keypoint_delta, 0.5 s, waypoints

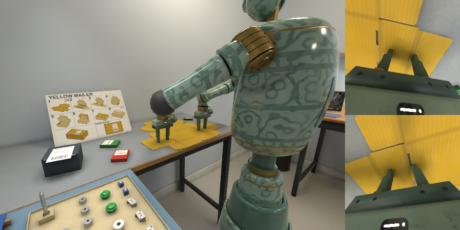R 194 359 1025, -1 100 1, -80 0 -60, 50. L -58 359 837, -1 100 1, -80 0 -59, 50. Base. Camera 374, 0 25 97, 100 1 0

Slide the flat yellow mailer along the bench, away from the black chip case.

R527506465505500502499500494 L526510462501501496507499504 B500500500
